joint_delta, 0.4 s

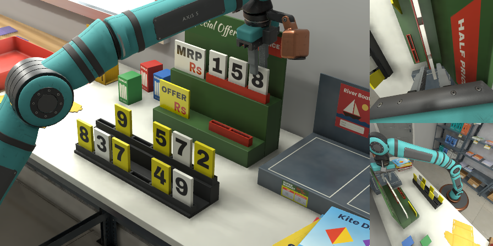R joints 28 29 47 3 96 70, 848 -406 242, 13 -2 -99, 98 -14 13, 26. Camera -416 -1052 844, 73 50 -48, 57 -82 1

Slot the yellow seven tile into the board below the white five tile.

R499474511498520502500
